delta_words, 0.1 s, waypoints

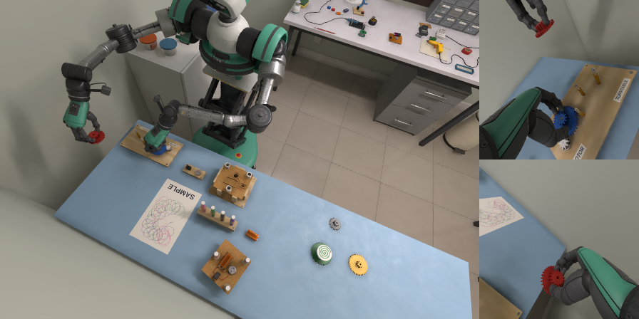R -500 718 484, 1 100 0, -28 1 -96, 27, tips 16 27 124, 24 68 126, 6 68 125, -10 43 56, -22 42 51. L -301 850 523, -1 100 2, 79 -1 62, 30, tips 15 -25 124, 24 -69 125, 6 -70 124, -10 -42 57, -22 -41 52. Base. Camera 1721, 6 87 48, 100 -7 0

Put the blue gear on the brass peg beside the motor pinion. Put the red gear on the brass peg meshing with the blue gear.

R right 10 down 5 away 5 tipaway 0 close 15t502520494i499489497m500491497r500499501l501500500 L right 10 up 60 near 30 open 4t500503500i500498501m500499501r500501508l501502507 B500500500
